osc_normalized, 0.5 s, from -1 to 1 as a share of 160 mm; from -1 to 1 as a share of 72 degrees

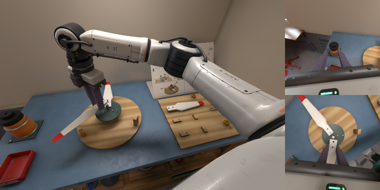R 519 -28 146, -1 0 -100, -88 -47 1, 29. L 542 304 225, 74 9 -67, 12 -99 0, 43. Base. Head -28 42. Camera 144 -39 492, 66 -35 -67, -47 -88 0

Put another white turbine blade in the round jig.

[0.039, 0.078, -0.120, 0.001, 0.000, -0.159, 1.00, 0.000, 0.000, 0.000, 0.000, 0.000, 0.000, 0.32, 0.000, 0.000, 0.000, 0.000, 0.000]
